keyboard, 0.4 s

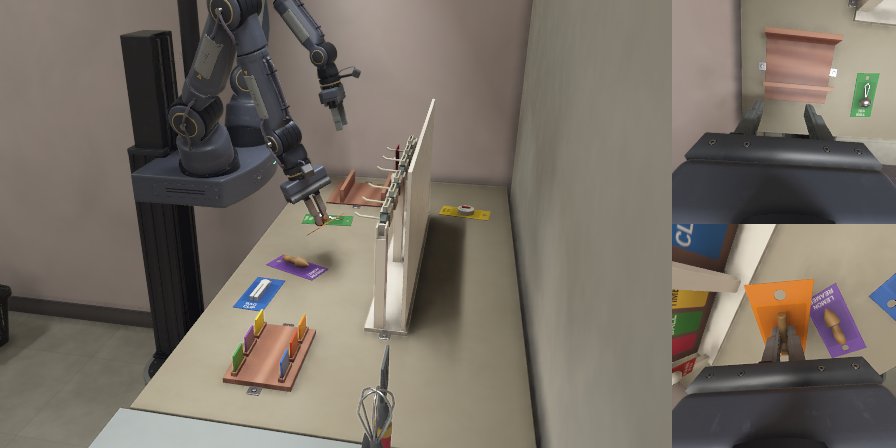R -38 594 1402, 40 92 -4, -82 34 -47, 10. L 15 495 1948, 25 97 -6, -21 0 -98, 59. Base. Camera 717, 0 40 92, 100 0 0

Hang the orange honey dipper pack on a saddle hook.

R> d14 r20 s46 k10 q8 l9 x2
